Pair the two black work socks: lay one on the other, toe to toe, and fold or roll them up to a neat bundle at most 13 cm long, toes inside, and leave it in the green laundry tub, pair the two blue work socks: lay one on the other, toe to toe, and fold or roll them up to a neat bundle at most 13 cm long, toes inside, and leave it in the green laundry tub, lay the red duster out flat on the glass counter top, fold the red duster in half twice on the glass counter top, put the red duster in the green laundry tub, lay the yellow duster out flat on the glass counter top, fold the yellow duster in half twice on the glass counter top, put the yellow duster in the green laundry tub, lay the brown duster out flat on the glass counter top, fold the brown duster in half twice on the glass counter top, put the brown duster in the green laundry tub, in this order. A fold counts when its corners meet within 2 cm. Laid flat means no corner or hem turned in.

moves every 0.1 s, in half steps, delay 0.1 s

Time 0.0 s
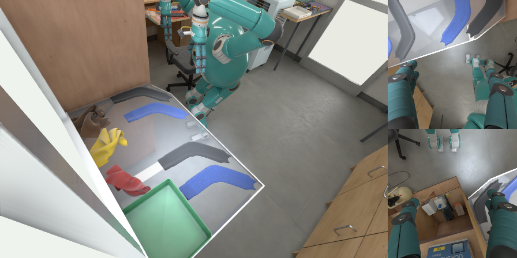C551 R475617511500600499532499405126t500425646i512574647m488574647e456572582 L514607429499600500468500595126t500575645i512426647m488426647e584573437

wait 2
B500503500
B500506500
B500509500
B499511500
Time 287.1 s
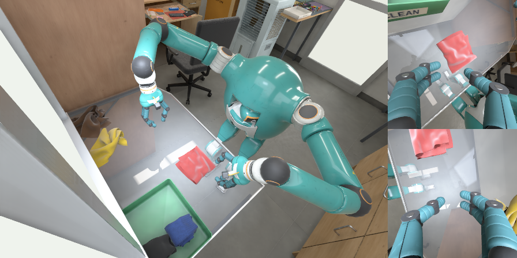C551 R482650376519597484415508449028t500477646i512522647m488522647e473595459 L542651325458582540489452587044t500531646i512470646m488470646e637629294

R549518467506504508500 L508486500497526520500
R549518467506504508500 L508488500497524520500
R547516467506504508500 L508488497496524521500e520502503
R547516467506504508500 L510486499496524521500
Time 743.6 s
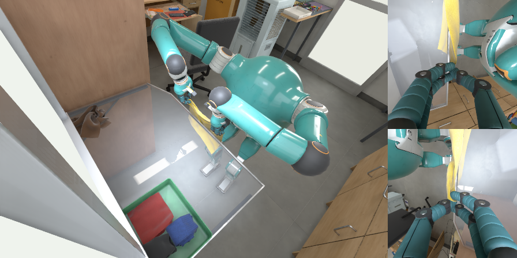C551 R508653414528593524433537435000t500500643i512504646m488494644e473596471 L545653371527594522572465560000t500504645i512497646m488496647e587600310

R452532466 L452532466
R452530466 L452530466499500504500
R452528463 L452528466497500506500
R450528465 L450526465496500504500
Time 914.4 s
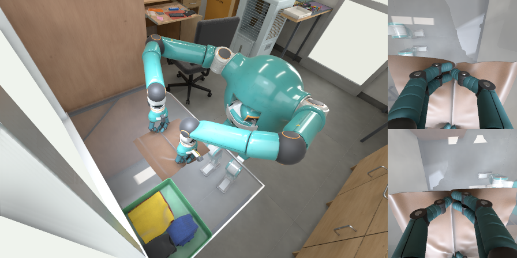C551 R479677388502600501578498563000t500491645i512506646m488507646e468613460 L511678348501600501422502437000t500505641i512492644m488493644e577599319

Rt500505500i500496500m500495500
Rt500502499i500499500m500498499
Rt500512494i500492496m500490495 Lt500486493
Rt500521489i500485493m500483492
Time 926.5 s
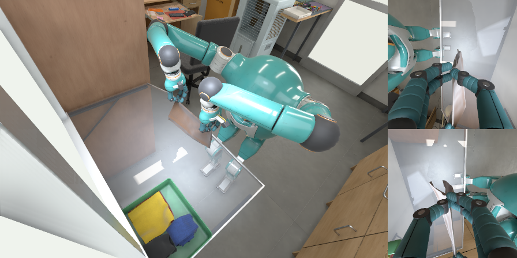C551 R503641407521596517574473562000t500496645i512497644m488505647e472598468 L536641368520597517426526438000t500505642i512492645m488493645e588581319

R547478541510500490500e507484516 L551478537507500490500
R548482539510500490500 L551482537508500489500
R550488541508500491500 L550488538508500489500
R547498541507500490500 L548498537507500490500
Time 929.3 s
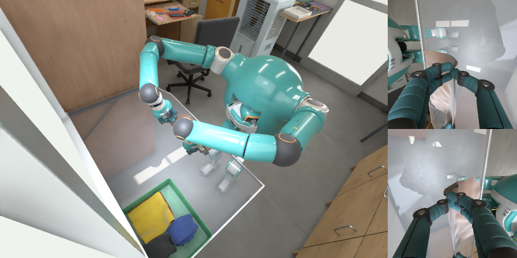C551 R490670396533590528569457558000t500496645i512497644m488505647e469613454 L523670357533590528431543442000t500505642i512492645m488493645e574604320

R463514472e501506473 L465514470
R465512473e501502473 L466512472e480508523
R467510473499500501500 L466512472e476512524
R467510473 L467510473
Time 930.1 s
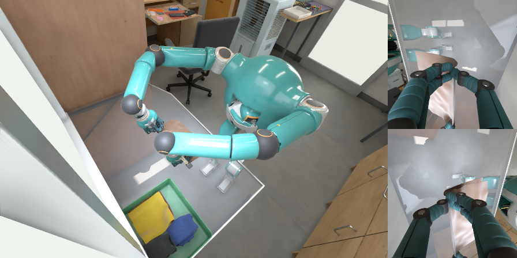C551 R475674385533591527569457558000t500496645i512497644m488505647e470617442 L508675346532591527430542442000t500505642i512492645m488493645e564612330

R470508476499500501500 L469510475
R480504486499500501500 L482506485499500501500
R493502496 L494502494
hold
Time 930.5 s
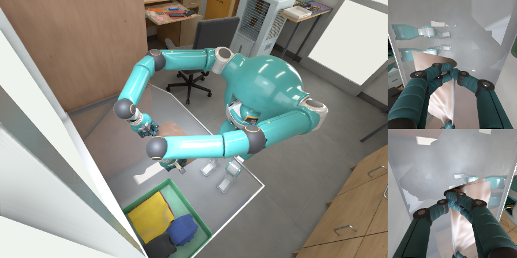C551 R471675382532591527570458558000t500496645i512497644m488505647e471618438 L504676342531591527430541442000t500505642i512492645m488493645e560616336

hold
hold
hold
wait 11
R504484504496500504500 L506484503496500504500
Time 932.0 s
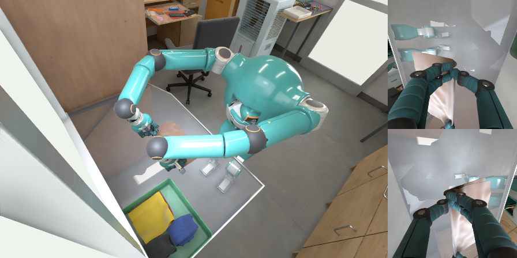C551 R471675382532591527570458558000t500496645i512497644m488505647e471618438 L504676342531591527430541442000t500505642i512492645m488493645e560615336

R510466510493500510500e494472531 L511466508492500509500
R517452514492500511500e496460538 L518452513490500510500
R520450517492500509500 L523450517493500510500
R524444521492500509500 L527444521493500510500
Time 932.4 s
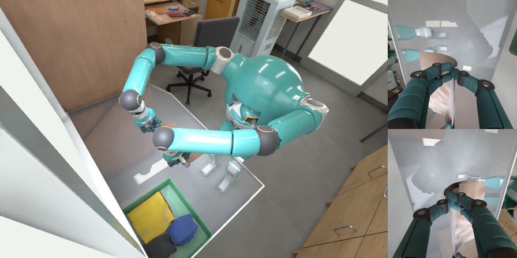C551 R474668384526594522572466560000t500496645i512497644m488505647e470613443 L507669344526594521428533439000t500505642i512492645m488493645e565608329

R531442528494500509500 L535440527493500507500
R538432532494500509500 L540432531493500507500
R541430535493500507500 L544430532496500507500
R544432538496500504500 L547434535497500506500
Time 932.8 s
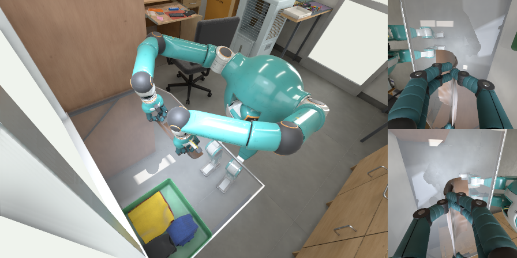C551 R481655389520597517574474562000t500496645i512497644m488505647e470606452 L514656350520597516426525438000t500505642i512492645m488493645e574595324

R544440538497500503500 L548440537497500503500
R547450538e509468534 L550450538
R551460542501502499500 L552460541
R552470544504502496500 L555470541504500496500
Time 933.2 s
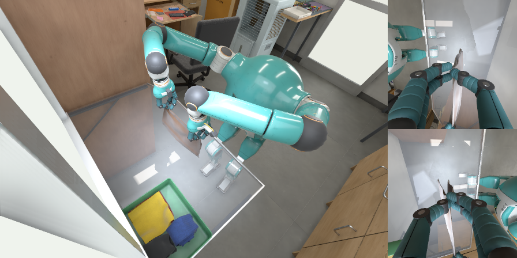C551 R492643398518597514575477562000t500496645i512497644m488505647e471598462 L525643359517597514425522438000t500505642i512492645m488493645e584583321

R554474545506500494500 L557474542504500493500e525474497
R554476545507500493500 L555478544504500493500e523474500
R552478547507500493500 L555478544504500493500
R552478547506500494500 L557476542506500494500
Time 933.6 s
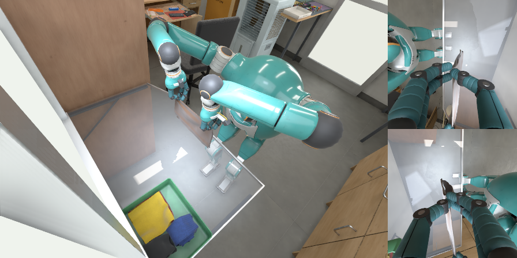C551 R502638407521596517574472561000t500496645i512497644m488505647e472597467 L535639367520596517426526438000t500505642i512492645m488493645e588579320

R550478544506500494500 L554478539506500494500
R530486527 L534486525503500494500
hold
R500500503 L503500500
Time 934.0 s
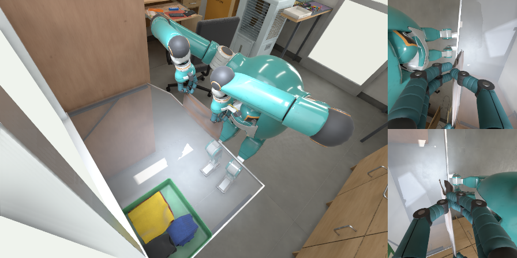C551 R510635414524595520573469561000t500496645i512497644m488505647e473595471 L544635374523595519427530439000t500505642i512492645m488493645e591576320

hold
hold
hold
hold
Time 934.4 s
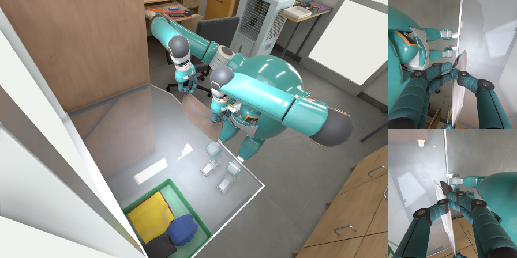C551 R511635414524595520573469561000t500496645i512497644m488505647e473595471 L544635374523595520427531439000t500505642i512492645m488493645e591576320

hold
hold
hold
hold
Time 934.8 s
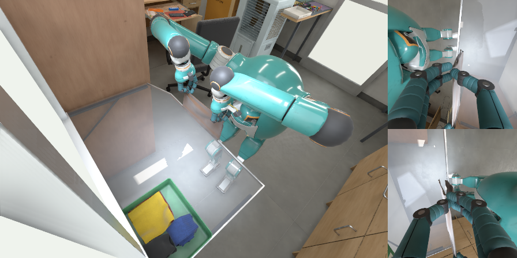C551 R511635414524595520573468561000t500496645i512497644m488505647e473595471 L544635374523595520427531439000t500505642i512492645m488493645e591576320

hold
hold
hold
hold
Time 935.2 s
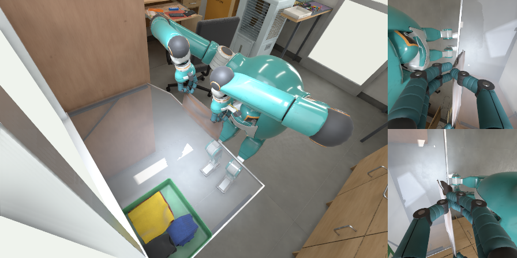C551 R511635414524595520573468561000t500496645i512497644m488505647e473595471 L544635374523595520427531439000t500505642i512492645m488493645e591576320

hold
hold
hold
hold
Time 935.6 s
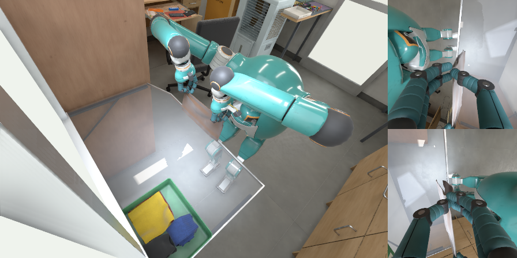C551 R511635414524595520573468561000t500496645i512497644m488505647e473595471 L544635374523595520427531439000t500505642i512492645m488493645e591576320

hold
hold
hold
hold
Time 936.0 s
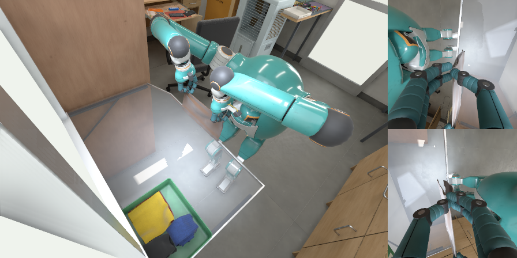C551 R511635414524595520573468561000t500496645i512497644m488505647e473595471 L544635374523595520427531439000t500505642i512492645m488493645e591576320

hold
hold
hold
hold
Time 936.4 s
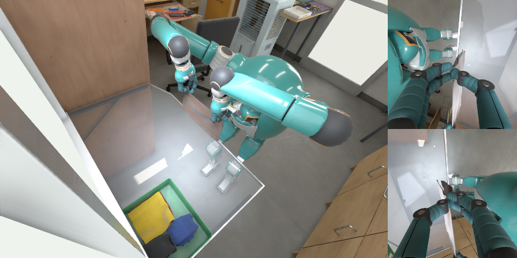C551 R511635414524595520573468561000t500496645i512497644m488505647e473595471 L544635374523595520427531439000t500505642i512492645m488493645e591576320

hold
hold
hold
hold
hold
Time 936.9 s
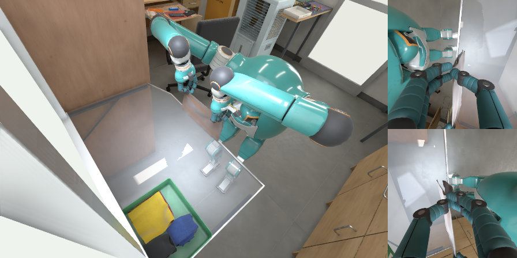C551 R511635414524595520573468561000t500496645i512497644m488505647e473595471 L544635374523595520427531439000t500505642i512492645m488493645e591576320

hold
hold
hold
hold
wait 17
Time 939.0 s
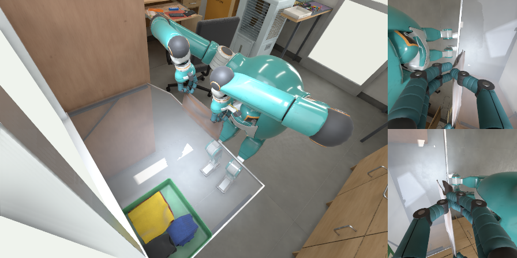C551 R511635414524595520573468561000t500496645i512497644m488505647e473595471 L544635374523595520427531439000t500505642i512492645m488493645e591576320

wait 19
R514500514503500497500 L517502511503500497500
R528502525506500494500 L531502523506500494500
R535502530507500493500e504494513 L538502527506500491500
R535502530507500493500 L540502528506500491500
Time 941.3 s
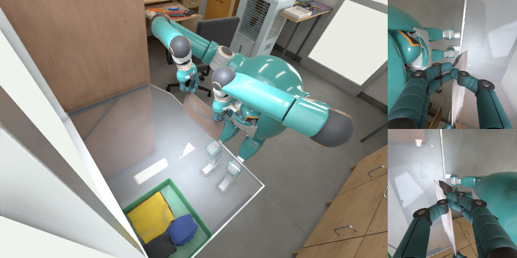C551 R513635416526594522572466560000t500496645i512497644m488505647e474595472 L546635377525594522428533439000t500505642i512492645m488493645e592576319

R534502528506500491500 L537502525506500491500
R531504528506500491500 L535504524506500491500
R528506525507500493500 L531508523506500491500
R526510523507500493500 L528510520506502491500
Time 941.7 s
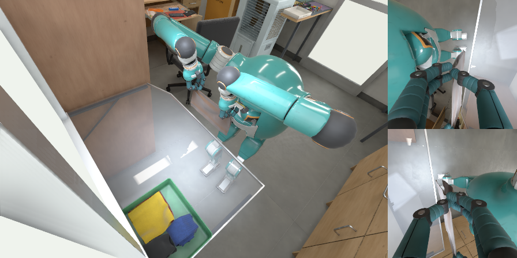C551 R521636422531591525570460559000t500496645i512497644m488505647e474594475 L554636383530592525430539441000t500505642i512492645m488493645e593576319

R521514518507500493500 L526514517507502493500
R517518517506500494500 L521518513507500493500
R513522513504500496500 L517522508
R510528510 L513528507501500496500
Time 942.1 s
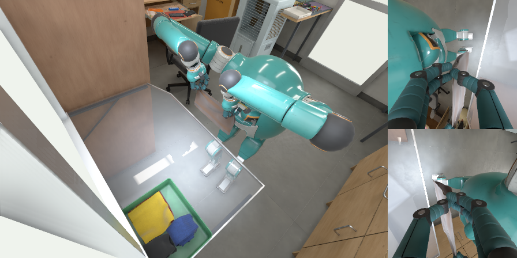C551 R526639426536589529568454556000t500496644i512497644m488505647e474596476 L559639387535589530432546443000t500505642i512492645m488493645e592579317

R506532506 L507532504e494506500
R501536504e499508504 L504536501
R500538503e499508501 L506538500
R499540501e497510500 L504540499
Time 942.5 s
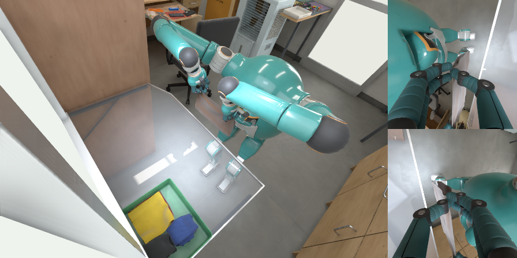C551 R527645427536588530568453556000t500496644i512497644m488505647e473598476 L560645388536588530432547443000t500505642i512492645m488493645e591580317

R496540499 L499540496
R489536494 L491538492
R480530486 L483532483500500500500
R472526477 L476526476499500501500
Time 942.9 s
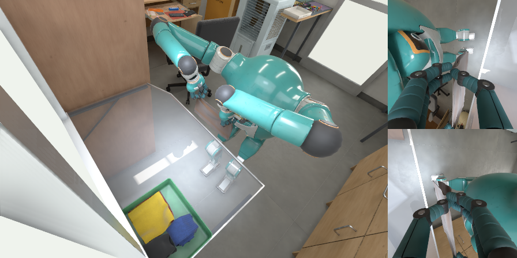C551 R526653426536588530568453556000t500496644i512497644m488505647e473600475 L559653387536588530432547443000t500505642i512492645m488493645e588584316

R465520473499498501500 L467520470
R459518470 L462516468499500501500
R457516469497500503500 L462514468497500503500
R460514469 L463514466
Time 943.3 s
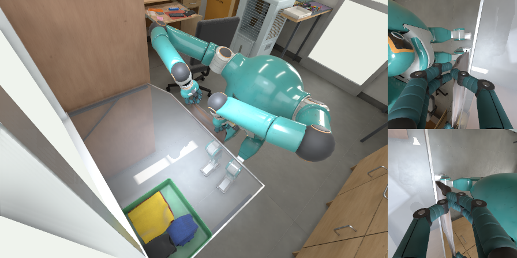C551 R519658420536588530568453557000t500496644i512497644m488505647e471603472 L552658381535589530432546443000t500505642i512492645m488493645e587588316

R460514469499500504500e497500480 L462514468497502503500
R460514469499500504500e497500480 L462516468
R460514469499500504500 L462516468497500503500
R459516470497500503500 L462516468
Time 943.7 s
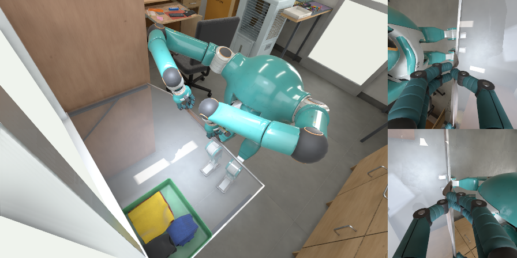C551 R511660413534589528569455557000t500496644i512497644m488505647e470604468 L544661374533590528431544443000t500505642i512492645m488493645e584591316

R457516469497500503500 L462516468
R457518469 L462518468499500501500
R459520468500500503500 L460520466497500503500
R459520468499500504500 L459520468
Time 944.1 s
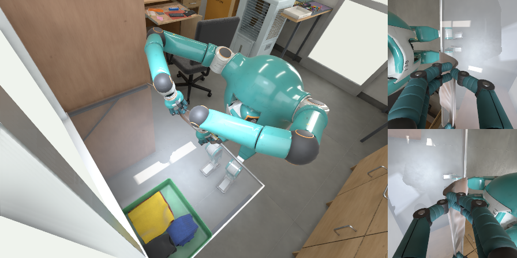C551 R502664407533590527569457558000t500496644i512497644m488505647e469607464 L536664367532591527431542442000t500505642i512492645m488493645e581595317

R459520468 L459522468497500503500
R457520469497500503500 L460522466
R459520470e500504475 L462520468
R460518469e500506472 L462518468499500501500
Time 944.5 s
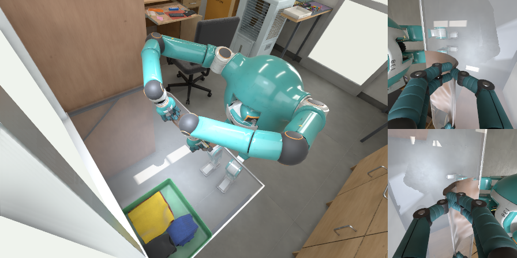C551 R492669399532591526570459558000t500496644i512497644m488505647e469610457 L526669359531592526430540441000t500505642i512492645m488493645e576600319

R462516470e500510472 L463516469
R465516473500500503500 L466516472499500501500
R465510473499500504500 L467508473
R466510475 L467510473499500501500
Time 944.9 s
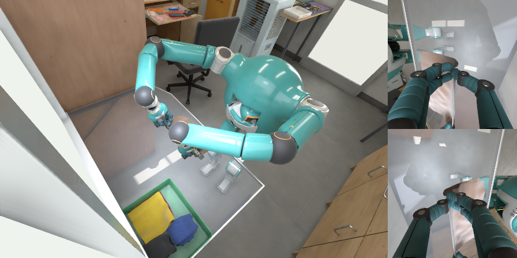C551 R486671393531592526571460558000t500496644i512497644m488505647e469612452 L519672354530592526430539441000t500505642i512492645m488493645e573604321

R467510476 L467510473
R469510475 L467510473
R467510473499500501500 L469510475499502501500
R466510475 L469510475
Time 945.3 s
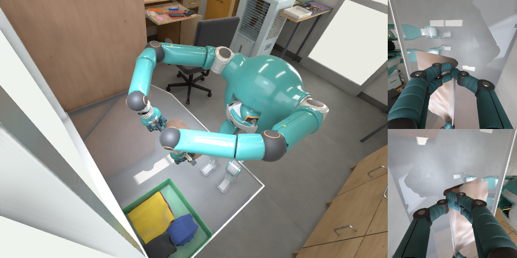C551 R479673388530592525571460559000t500496644i512497644m488505647e469614447 L512674348529592525429539441000t500505642i512492645m488493645e568608325

R467510476 L467510473499500501500
R470508476 L469510475
R482506485 L482506485
Re501496493 L494504494
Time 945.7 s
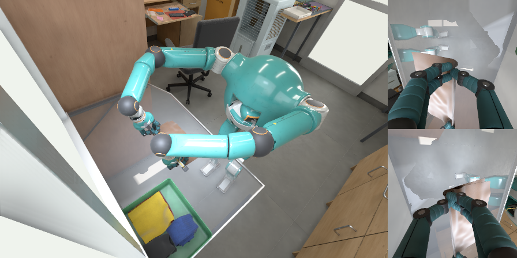C551 R472675382530592525571461559000t500496644i512497644m488505647e471617439 L505676342529593525429538441000t500505642i512492645m488493645e562613333

hold
R499500501
R497500500499500501500
hold
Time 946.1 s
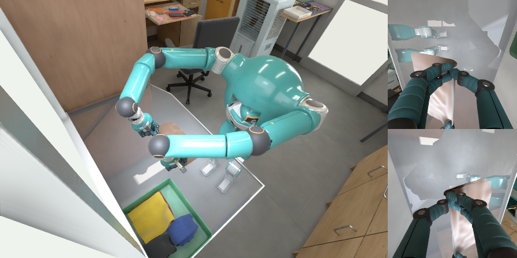C551 R471675382530592525571461559000t500496644i512497644m488505647e471616439 L505676342529593524429538441000t500505642i512492645m488493645e562614333

R497498500t500515491i500494496m500485492
R496494499t500501497i500507500m500499497
R497494497t500486500i500515501m500512499
Rt500483502i500522503m500515500
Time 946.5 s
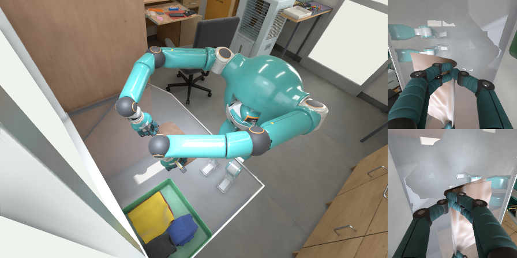C551 R471675381530592524571462559000t500495643i512500643m488506646e471616439 L504676342529593524429538441000t500505642i512492645m488493645e562614333

Rt500481503m500515501
Rt500492501m500508501
Rt500498500m500502500
hold
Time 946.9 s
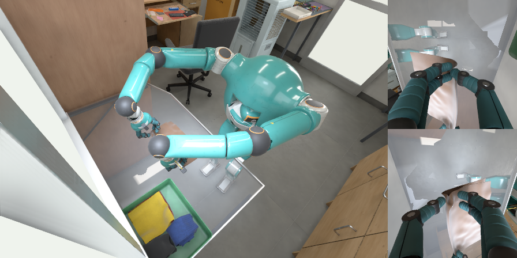C551 R471675381529592524571462559026t500477646i512520646m488521647e471616439 L505676342529593524429538441000t500505642i512492645m488493645e562614333

hold
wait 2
R497492497497500506500
R494484494493500510500
R493478493489500511500
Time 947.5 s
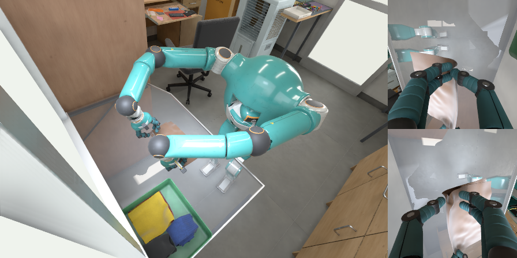C551 R470673381527594523572465560026t500478646i512520647m488521647e471615439 L504676342529593524429538441000t500505642i512492645m488493645e562614333

R494482494490500510500
R497490497494500506500
R499496499
hold
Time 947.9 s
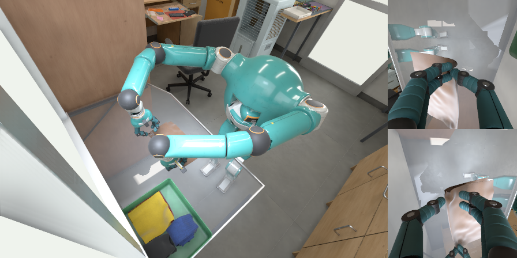C551 R469670380522596517574472561026t500478646i512520647m488521647e470612443 L505676342529593524429538441000t500505642i512492645m488493645e562614333

hold
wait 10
R503494494 L500484503496500504500
R504486490 L501468504493500507500
R506482486 L503458506493500510500
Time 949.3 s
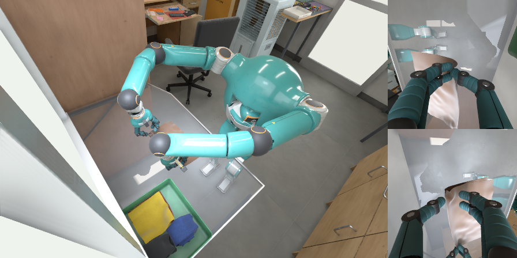C551 R469669379522596518574472562026t500478646i512520647m488521647e470612442 L504674342527594522428535440000t500505642i512492645m488493645e563612332

R506482486 L501462507493500510500e518454487
R507484487 L500462506493500507500
R507484487 L500462506493500507500t500486492
R506484489 L500464506494500509500
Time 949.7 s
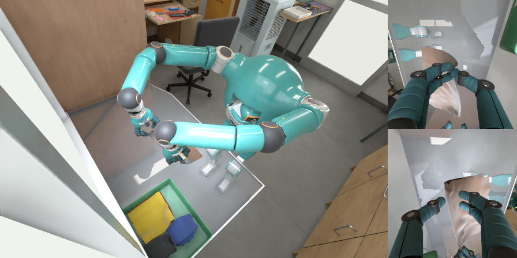C551 R471666376522596517574472561026t500478646i512520647m488521647e471610439 L505665344521596517426527438000t500505642i512492645m488493645e566603329

R504482487 L500464506494500509500
R503490492 L503476503496500504500
L501492501
R500500500 L499500499500500500500
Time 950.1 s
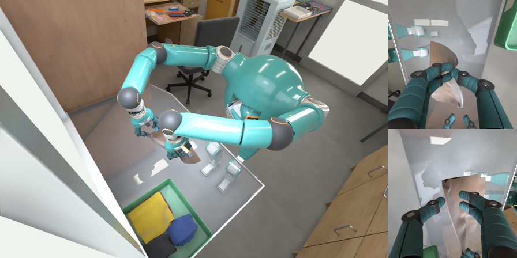C551 R472663374522596517574472561026t500478646i512520647m488521647e472610437 L505659344516598513425521437000t500505642i512492645m488493645e569597328

hold
hold
hold
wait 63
R508500483496492487500
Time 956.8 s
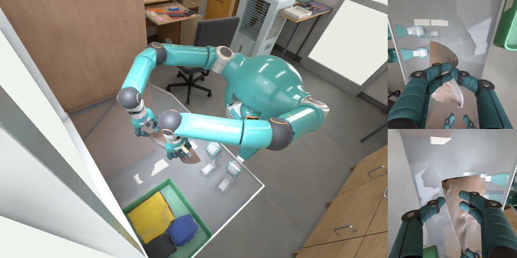C551 R472663374522596517574472561026t500478646i512520647m488521647e472610437 L504659344516598514425521437000t500505642i512492645m488493645e569597328

R515502465491486475500
R520504458489484469500
R520502458487484468500
R520502458487484468500
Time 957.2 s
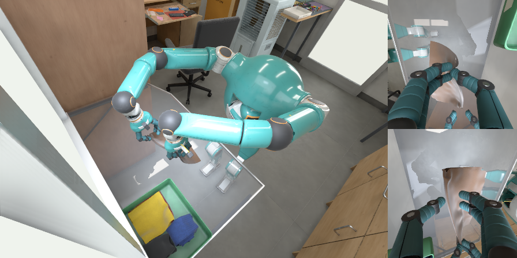C551 R475663368535593515564465569026t500478646i512520647m488521647e473613431 L504659344516598514425521437000t500505642i512492645m488493645e569597328

R520502460489486472500
R513502476493490482500
hold
hold
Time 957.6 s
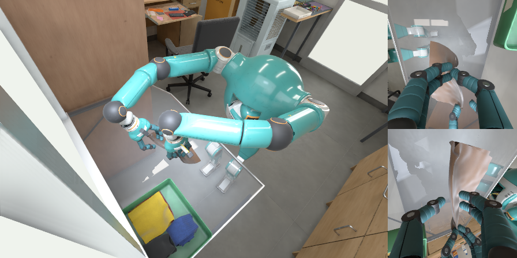C551 R479663360551585512548460578026t500478646i512520647m488521647e477618422 L504659344516598514425521437000t500505642i512492645m488493645e569597328

hold
hold
hold
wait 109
R497510508501502501500
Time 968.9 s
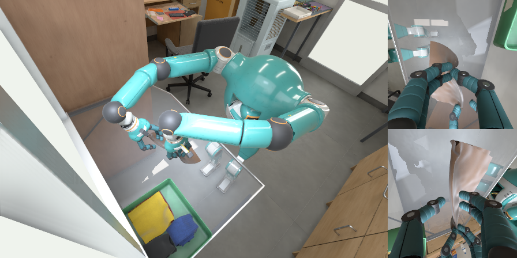C551 R479663360551585512548460578026t500478646i512520647m488521647e477618422 L504659344516598514425521437000t500505642i512492645m488493645e569597328

R493520518501504501500e487500521
R492524523501504501500
R493520518501504501500
R500520511
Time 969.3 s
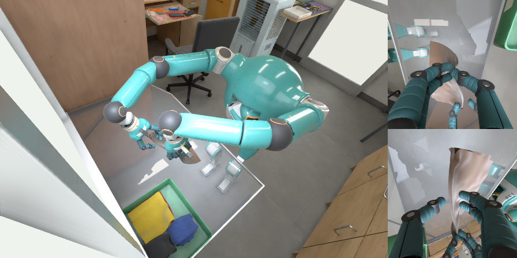C551 R478667363551585512550459576026t500478646i512520647m488521647e475619426 L504660344516598514425521437000t500505642i512492645m488493645e569597328

R506522508
R510520507
R510518504
hold
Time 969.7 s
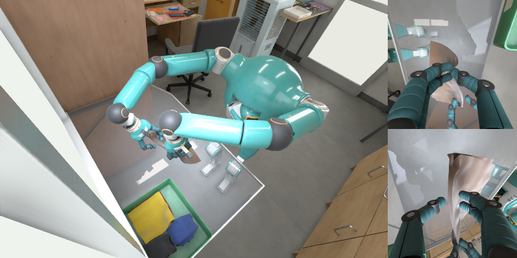C551 R478671366551585512551459576026t500478646i512520647m488521647e474621429 L504659344516598514425521437000t500505642i512492645m488493645e569597328

R501504501
hold
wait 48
Rt500505500i500495500m500495500
hold
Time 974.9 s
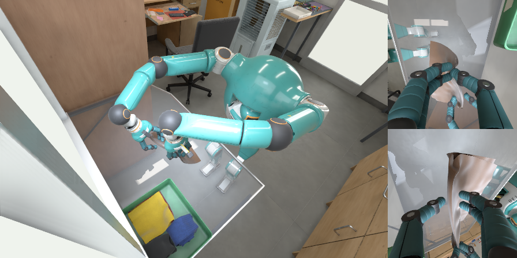C551 R479673366551585512551459576025t500478646i512520647m488521647e474621429 L504659344516598514425521437000t500505642i512492645m488493645e569597328

Rt500505500i500495500m500495500
Rt500505500i500495500m500495500
Rt500505500i500495500m500495500
Rt500505500i500495500m500495500
